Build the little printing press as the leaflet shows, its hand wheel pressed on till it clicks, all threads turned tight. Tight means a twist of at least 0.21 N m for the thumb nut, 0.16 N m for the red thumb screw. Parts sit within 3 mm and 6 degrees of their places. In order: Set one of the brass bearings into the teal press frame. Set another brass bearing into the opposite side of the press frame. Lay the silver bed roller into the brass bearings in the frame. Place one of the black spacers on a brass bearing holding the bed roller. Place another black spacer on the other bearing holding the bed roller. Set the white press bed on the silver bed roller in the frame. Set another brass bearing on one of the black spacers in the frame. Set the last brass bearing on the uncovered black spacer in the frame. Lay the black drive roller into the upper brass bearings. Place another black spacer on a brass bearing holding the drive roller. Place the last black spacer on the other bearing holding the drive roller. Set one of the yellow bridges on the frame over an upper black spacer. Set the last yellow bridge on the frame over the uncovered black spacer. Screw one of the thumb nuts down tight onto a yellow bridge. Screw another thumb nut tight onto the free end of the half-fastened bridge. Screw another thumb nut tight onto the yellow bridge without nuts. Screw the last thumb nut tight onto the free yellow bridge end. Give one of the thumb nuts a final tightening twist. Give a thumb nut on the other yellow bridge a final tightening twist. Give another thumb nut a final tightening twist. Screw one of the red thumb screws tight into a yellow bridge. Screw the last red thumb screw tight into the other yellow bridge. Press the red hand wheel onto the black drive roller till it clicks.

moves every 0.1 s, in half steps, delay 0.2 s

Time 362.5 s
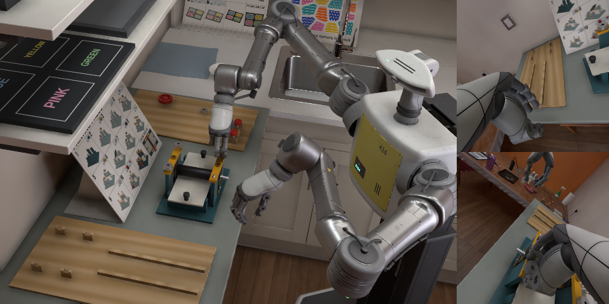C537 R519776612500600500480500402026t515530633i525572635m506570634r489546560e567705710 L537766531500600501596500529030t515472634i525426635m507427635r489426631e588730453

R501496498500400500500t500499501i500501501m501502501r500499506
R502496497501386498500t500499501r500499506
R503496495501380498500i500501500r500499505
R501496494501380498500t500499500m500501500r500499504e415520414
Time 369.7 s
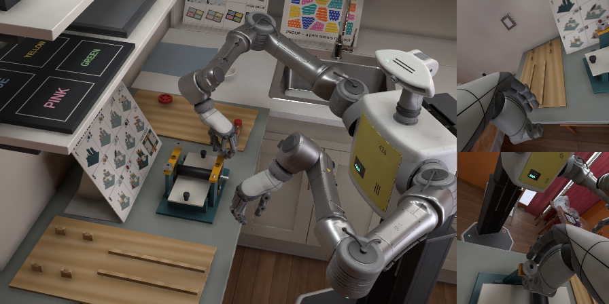C537 R518777612499600499587500451031t515527634i526574635m507574635r489543570e544710691 L537767531500600501596500529030t515472634i525426635m507427635r489426631e588730453

R502498497503388499500m500495500
R504498498503418502500t501504500i500496500m500496500e475494446
R504498500503454502500t500501500i499500500m500499500e487482464
R503498502502494501500t500506498i499497499m500497498r500500499
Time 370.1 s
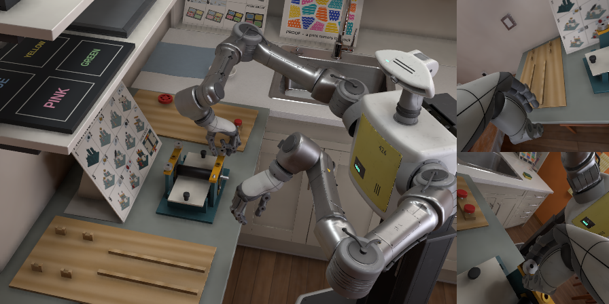C537 R519777612501600498594500535026t515529634i526571635m507570635r489543571e534712675 L537767531500600501596500529030t515472634i525426635m507427635r489426631e588730453

R502498501502530501500t501514496i499494498m500494497r500500497
R502500501502572501500t502518495i499492498m499492497e513498525
R502498501500604500500t501518494i499492497r500500497
R503498502500618500500t501519493i499491497m499492497r500500497
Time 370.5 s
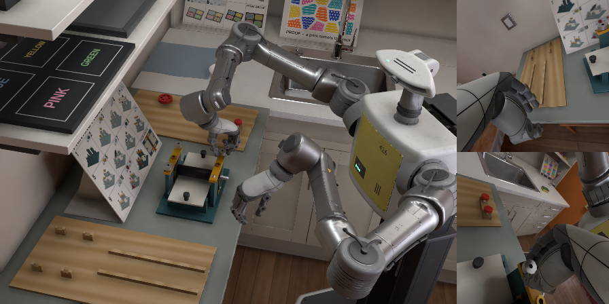C537 R519777612500600500590500544021t516532634i525569635m507568634r489543570e534710673 L537766530500600501596500529030t515472634i525426635m507427635r489426631e588730453

R505498503498622499500t501519494m500493497r500500497
R505498503498622499500t501520494i498490498m500492497r500500497
R505496503499622502500t501521494r500501497e572486581
R506498501499622502500t501521493r500501497
